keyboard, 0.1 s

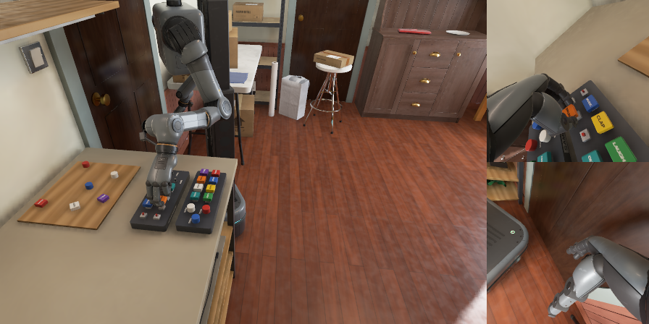R -395 900 1676, 23 97 8, -90 25 -35, 96, tips 17 -13 122, 29 106 123, 6 107 125, -18 107 121. L -250 598 653, -1 100 -3, 12 3 99, 22, tips 17 -28 123, 25 -67 124, 6 -67 124, -14 -42 56. Base. Camera 1468, 0 58 82, 100 -1 0

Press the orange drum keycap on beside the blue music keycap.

L> f2 x15
